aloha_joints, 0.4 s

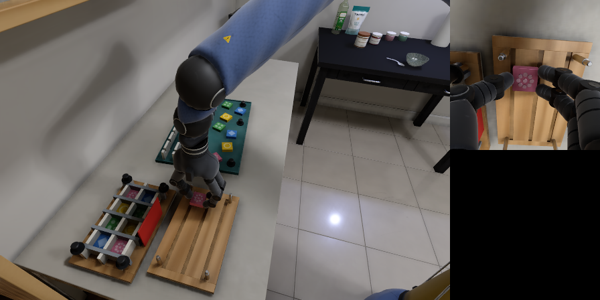R joints 27 118 -62 101 -54 18 -25, 321 -921 64, 1 0 -100, -37 93 0, 33, tips 0 -28 176, 15 28 177, -15 28 177. Torso joints 623. Base. Camera 598 -643 623, -58 -41 -70, -60 80 3
[0.466, 2.056, -1.074, 1.756, -0.943, 0.321, -0.444, 0.22, 0.000, -0.028, 0.176, 0.015, 0.028, 0.177, -0.015, 0.028, 0.177, 0.623, 0.000, 0.000, 0.000]

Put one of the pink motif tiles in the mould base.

[0.466, 2.039, -1.097, 1.757, -0.918, 0.296, -0.437, 0.12, 0.000, -0.020, 0.174, 0.015, 0.021, 0.176, -0.015, 0.021, 0.176, 0.623, 0.000, 0.000, 0.000]
